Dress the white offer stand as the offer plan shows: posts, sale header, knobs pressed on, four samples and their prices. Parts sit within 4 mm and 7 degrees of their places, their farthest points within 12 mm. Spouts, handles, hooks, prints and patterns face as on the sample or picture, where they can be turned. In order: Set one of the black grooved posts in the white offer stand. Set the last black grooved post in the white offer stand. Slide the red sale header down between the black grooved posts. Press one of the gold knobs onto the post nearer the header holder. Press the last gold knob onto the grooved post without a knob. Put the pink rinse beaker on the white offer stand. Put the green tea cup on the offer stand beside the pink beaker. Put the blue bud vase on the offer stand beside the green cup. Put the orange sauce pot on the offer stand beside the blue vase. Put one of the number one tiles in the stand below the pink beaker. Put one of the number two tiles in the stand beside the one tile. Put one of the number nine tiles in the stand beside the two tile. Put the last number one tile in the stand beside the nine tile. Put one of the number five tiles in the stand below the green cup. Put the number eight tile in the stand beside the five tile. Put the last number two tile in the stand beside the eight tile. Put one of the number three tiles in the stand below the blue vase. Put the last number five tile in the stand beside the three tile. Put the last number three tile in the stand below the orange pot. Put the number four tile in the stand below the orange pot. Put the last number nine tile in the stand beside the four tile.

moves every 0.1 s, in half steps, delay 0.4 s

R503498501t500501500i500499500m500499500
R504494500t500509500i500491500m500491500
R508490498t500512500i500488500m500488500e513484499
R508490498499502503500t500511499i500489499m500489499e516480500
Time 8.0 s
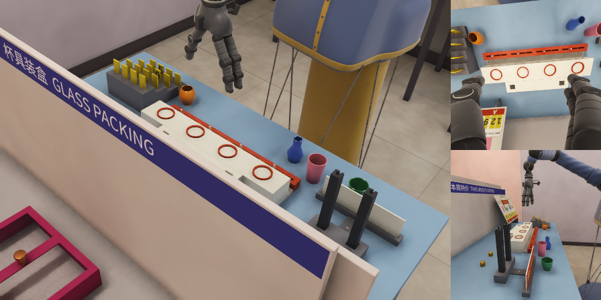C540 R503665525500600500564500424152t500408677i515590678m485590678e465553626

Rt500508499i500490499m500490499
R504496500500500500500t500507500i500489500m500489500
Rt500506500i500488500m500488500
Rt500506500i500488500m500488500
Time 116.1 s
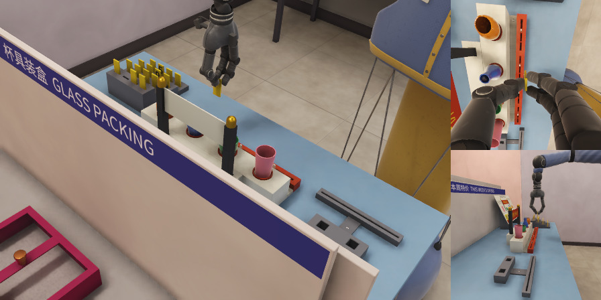C540 R510683540500600503566498575000t500488676i515510678m485511678e504561639

R574520429e500512409
R574520429e502516408
R574524429e504522407
R573528430499500498500e509526404
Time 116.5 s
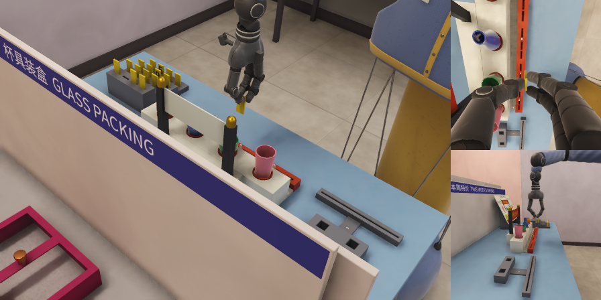C540 R526686524500600503566498575000t500488676i515510678m485511678e502561619

R571536431e512532405
R566540434e514538409
R557548446e512542421
R545550458
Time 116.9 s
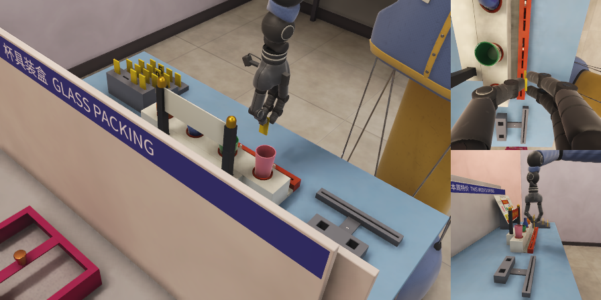C540 R542692508500600503566498575000t500488676i515510678m485511678e503563597

R527542475
R513528490
R503514498
hold
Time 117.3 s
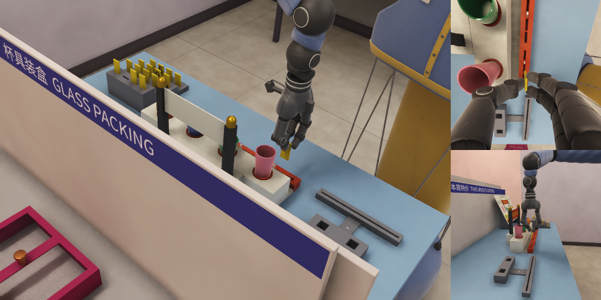C540 R556701494501600503566497575000t500488676i515510678m485511678e506570576

hold
hold
R504500500501502502500
R504504500501504502500
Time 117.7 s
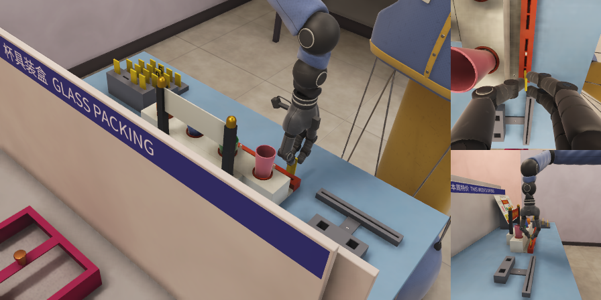C540 R559708491501600503566497575000t500488676i515510678m485511678e506576571

R504508500501506502500
R503510501501508502500
R503510501501508502500
R502508499
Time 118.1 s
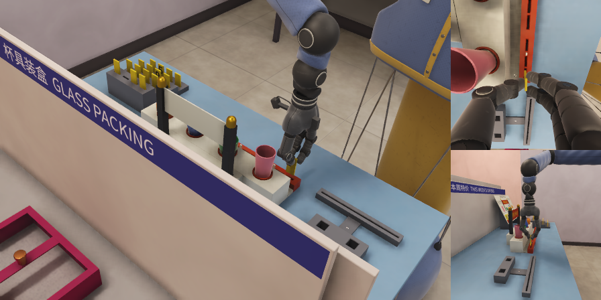C540 R559709491501600503566497575000t500488676i515510678m485511678e506576570

R503508498
R504510500
R503510501
R502508499
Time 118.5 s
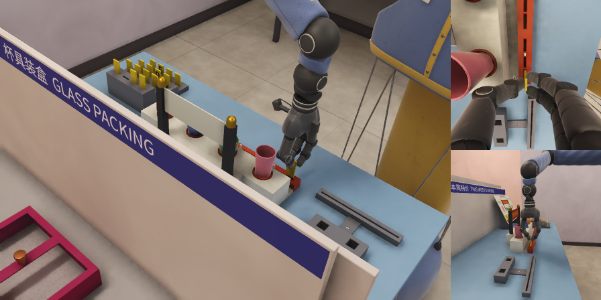C540 R559711491500600504570498571000t500488676i515510678m485511678e506578569

R502508499
R503508501
R503508501
hold
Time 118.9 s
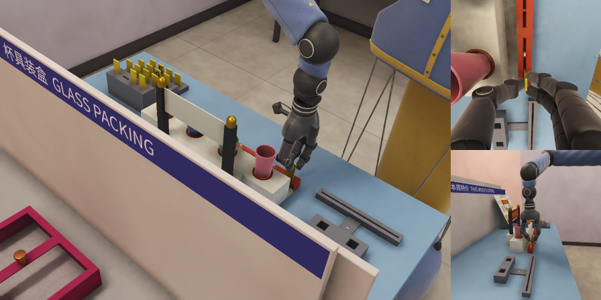C540 R559714491500600504570498571000t500488676i515510678m485511678e506580569

hold
Rt500508497i500493497
R503496498t500504499i500497499m500497499
Rt500499500i500501500m500501500
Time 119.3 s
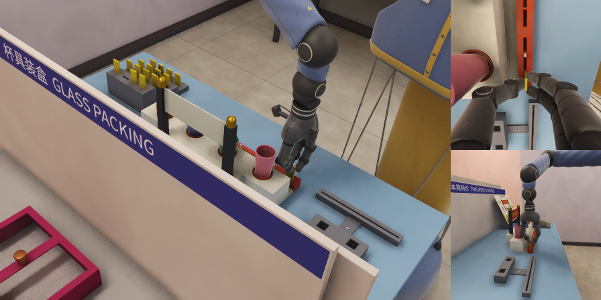C540 R559716491500600504570498571000t500488676i515510678m485511678e506581568

R503494501t500498500i500502500m500502500
R503484501t500497500i500503500m500503500
R503472501t500496500i500504500m500504500e501480506
R506466510t500496500i500505500m500504500
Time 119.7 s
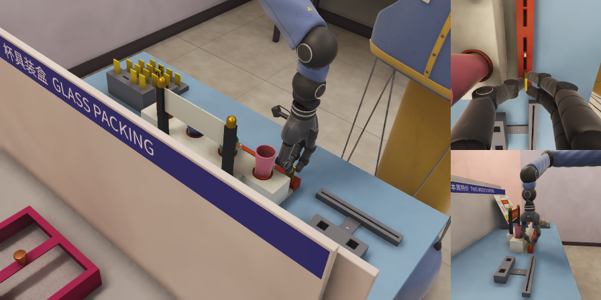C540 R559716491500600504570498571000t500488676i515510678m485511678e506581568

R510464524
R502464543
R488466558
R467466570e480476586
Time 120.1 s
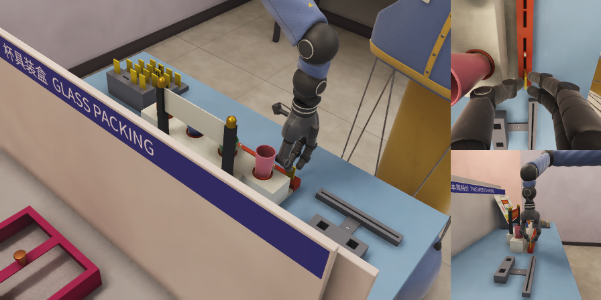C540 R559713491500600504570498571006t500485677i515513678m485514678e506579569

R451468575502498499500e480476600
R438472573e481480606
R431476568500498500500e485488606
R425480567e487492609
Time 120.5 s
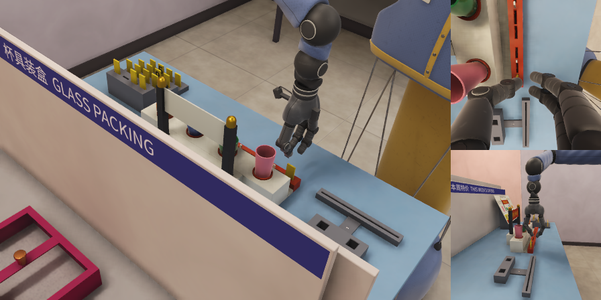C540 R559705500499600503570498571012t500482677i515517678m485517678e504574578

R424482565e493492604
R421484563
R418484562
R420486561501498502500
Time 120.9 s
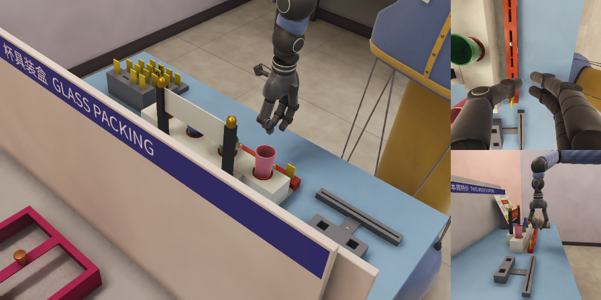C540 R545700516500600503569498572012t500482677i515517678m485517678e501569601

R417488560e505502588
R416488558e508500581
R415488557e509504576
R417492556500498500500e510508573
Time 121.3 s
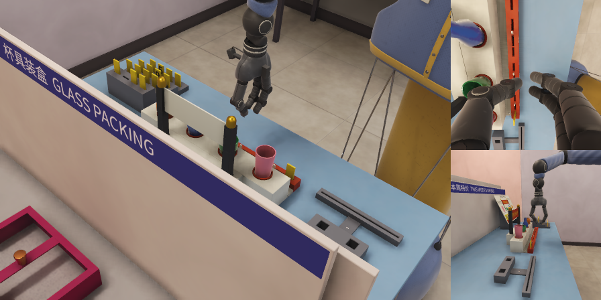C540 R528697530500600503569498572012t500482677i515517678m485517678e500568623

R414490555e511506563
R416490554e511506554
R414492555e510508550
R413492553e509510543
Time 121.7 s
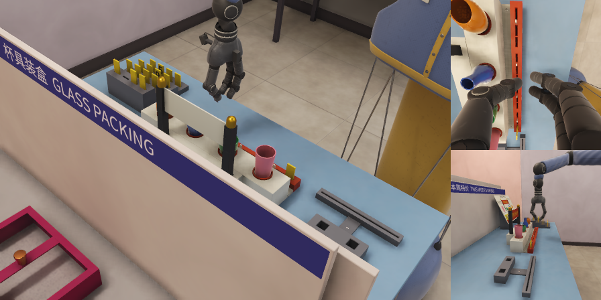C540 R509695543500600503569498573012t500482677i515517678m485517678e502568641

R415494552499498503500e509510539
R413494553
R412494551
R412496551
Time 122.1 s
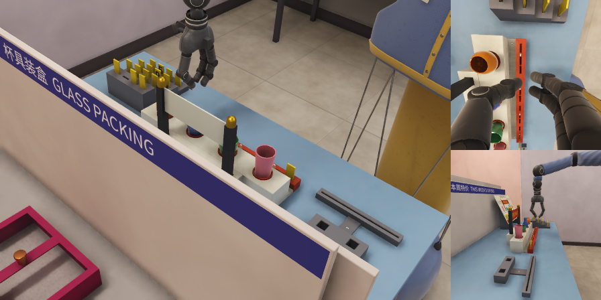C540 R490693556501600502568498573012t500482677i515517678m485517678e505569654

R412496551501498502500e503506512
R414498550e501504506
R413496549e498504497
R412500551
